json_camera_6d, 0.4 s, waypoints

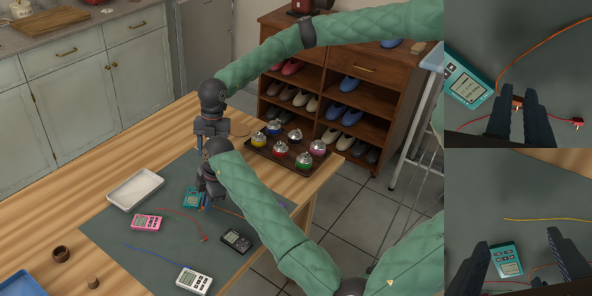R -33 16 1261, -2 87 48, 99 9 -12, 63. L -47 172 1173, -18 78 60, 39 62 -68, 13. Camera 1688, -1 -78 -63
{"right": {"position": [-0.033, 0.016, 1.261], "rotation": [0.148, -0.477, 0.867, 0.989, 0.088, -0.120], "gripper": 0.063}, "left": {"position": [-0.047, 0.172, 1.173], "rotation": [0.901, -0.115, 0.418, 0.394, 0.617, -0.681], "gripper": 0.013}}

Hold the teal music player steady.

{"right": {"position": [-0.033, 0.016, 1.261], "rotation": [0.147, -0.476, 0.867, 0.989, 0.088, -0.120], "gripper": 0.063}, "left": {"position": [-0.060, 0.175, 1.161], "rotation": [0.977, 0.205, -0.052, -0.173, 0.633, -0.754], "gripper": 0.000}}
